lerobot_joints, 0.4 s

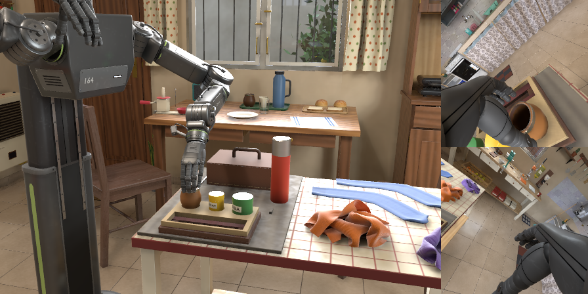R joints 25 116 0 124 105 -66 33, 398 -351 1284, 0 0 -100, 100 0 0, 81, tips 13 -10 103, 18 89 104, 3 90 105, -11 90 102, -24 88 86. L joints 56 37 -89 109 53 -44 8, 409 4 887, 0 0 -100, -34 94 0, 72, tips 13 4 104, 18 -81 106, 3 -82 105, -11 -82 102, -23 -79 90. Torso joints 812. Base. Camera 1036 -952 1305, -47 84 -26, 88 48 0
{"right_j1.pos": 25.1, "right_j2.pos": 115.6, "right_j3.pos": 0.3, "right_j4.pos": 123.7, "right_j5.pos": 105.2, "right_j6.pos": -66.2, "right_j7.pos": 33.3, "right_grip.pos": 100, "right_thumb_x.pos": 12.6, "right_thumb_y.pos": -10.4, "right_thumb_z.pos": 103.3, "right_index_x.pos": 17.7, "right_index_y.pos": 89.0, "right_index_z.pos": 104.3, "right_middle_x.pos": 3.3, "right_middle_y.pos": 89.6, "right_middle_z.pos": 105.3, "right_ring_x.pos": -10.5, "right_ring_y.pos": 89.9, "right_ring_z.pos": 102.2, "right_little_x.pos": -23.7, "right_little_y.pos": 87.8, "right_little_z.pos": 85.8, "left_j1.pos": 56.2, "left_j2.pos": 36.5, "left_j3.pos": -89.5, "left_j4.pos": 109.2, "left_j5.pos": 52.8, "left_j6.pos": -43.9, "left_j7.pos": 7.6, "left_grip.pos": 90, "left_thumb_x.pos": 13.1, "left_thumb_y.pos": 3.5, "left_thumb_z.pos": 104.5, "left_index_x.pos": 18.0, "left_index_y.pos": -81.2, "left_index_z.pos": 105.7, "left_middle_x.pos": 3.3, "left_middle_y.pos": -81.6, "left_middle_z.pos": 105.5, "left_ring_x.pos": -10.7, "left_ring_y.pos": -82.0, "left_ring_z.pos": 102.0, "left_little_x.pos": -22.8, "left_little_y.pos": -79.3, "left_little_z.pos": 90.0, "t1.pos": 811.8, "forward.pos": 0.0, "left.pos": 0.0, "turn_left.pos": 0.0}

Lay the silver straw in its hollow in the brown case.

{"right_j1.pos": 25.2, "right_j2.pos": 115.6, "right_j3.pos": 0.2, "right_j4.pos": 123.7, "right_j5.pos": 105.2, "right_j6.pos": -66.2, "right_j7.pos": 33.3, "right_grip.pos": 100, "right_thumb_x.pos": 12.5, "right_thumb_y.pos": -10.3, "right_thumb_z.pos": 103.3, "right_index_x.pos": 17.8, "right_index_y.pos": 89.0, "right_index_z.pos": 104.3, "right_middle_x.pos": 3.3, "right_middle_y.pos": 89.6, "right_middle_z.pos": 105.3, "right_ring_x.pos": -10.6, "right_ring_y.pos": 89.9, "right_ring_z.pos": 102.2, "right_little_x.pos": -23.7, "right_little_y.pos": 87.8, "right_little_z.pos": 85.8, "left_j1.pos": 57.0, "left_j2.pos": 36.9, "left_j3.pos": -89.3, "left_j4.pos": 110.3, "left_j5.pos": 53.5, "left_j6.pos": -44.7, "left_j7.pos": 8.0, "left_grip.pos": 88, "left_thumb_x.pos": 12.6, "left_thumb_y.pos": 2.0, "left_thumb_z.pos": 104.5, "left_index_x.pos": 18.0, "left_index_y.pos": -81.4, "left_index_z.pos": 105.7, "left_middle_x.pos": 3.3, "left_middle_y.pos": -80.6, "left_middle_z.pos": 105.5, "left_ring_x.pos": -10.6, "left_ring_y.pos": -80.6, "left_ring_z.pos": 102.0, "left_little_x.pos": -23.2, "left_little_y.pos": -78.7, "left_little_z.pos": 90.3, "t1.pos": 811.9, "forward.pos": 0.0, "left.pos": 0.0, "turn_left.pos": 0.0}
